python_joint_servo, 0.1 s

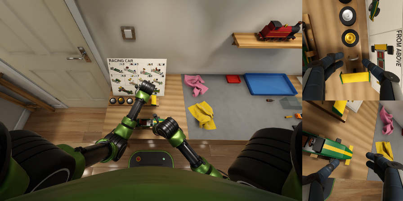R joints -42 -25 130 5 -86 100, 335 -88 923, 50 -31 -81, 30 -82 49, 64, tips 0 -41 145, 12 40 146, -12 40 146. L joints -27 10 92 -17 -68 -169, 544 44 886, -1 17 -99, 97 -23 -5, 44, tips 0 31 145, 12 -30 147, -12 -30 147. Torso joints 697. Base. Head 0 62. Camera 96 -1 1684, 47 0 -88, 0 -100 0
right.servo_j([-0.727, -0.430, 2.276, 0.087, -1.503, 1.743])
right.gripper.move(0.064)
right.move_thumb(0.000, -0.041, 0.145)
right.move_index(0.012, 0.040, 0.146)
right.move_middle(-0.012, 0.040, 0.146)
left.servo_j([-0.465, 0.171, 1.609, -0.288, -1.179, -2.943])
left.gripper.move(0.044)
left.move_thumb(0.000, 0.031, 0.145)
left.move_index(0.012, -0.030, 0.147)
left.move_middle(-0.012, -0.030, 0.147)
torso.move(0.697)
base.move(0.000, 0.000, 0.000)
head.move(0.000, 1.084)

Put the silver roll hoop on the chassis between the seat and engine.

right.servo_j([-0.634, -0.356, 2.261, 0.153, -1.553, 2.013])
right.move_thumb(0.000, -0.042, 0.145)
left.move_thumb(0.000, 0.032, 0.146)
